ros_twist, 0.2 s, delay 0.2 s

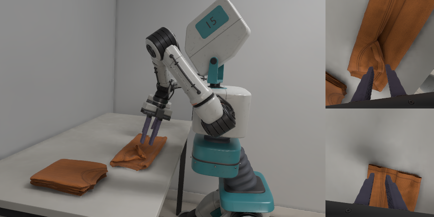R 408 -259 859, 34 1 -94, -94 -1 -34, 29. L 342 35 864, 23 16 -96, -79 -54 -28, 32. Base. Camera 76 1053 1213, 19 -96 -18, -98 -21 6

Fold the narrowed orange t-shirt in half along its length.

right_twist: {linear: {x: 0.020, y: -0.001, z: 0.052}, angular: {x: 0.02, y: 0.26, z: 0.00}}
right_gripper: {position: 0.029}
left_twist: {linear: {x: 0.011, y: 0.010, z: 0.053}, angular: {x: -0.12, y: 0.12, z: 0.00}}
left_gripper: {position: 0.032}
cmd_vel: {linear: {x: 0.000, y: 0.000}, angular: {z: 0.00}}
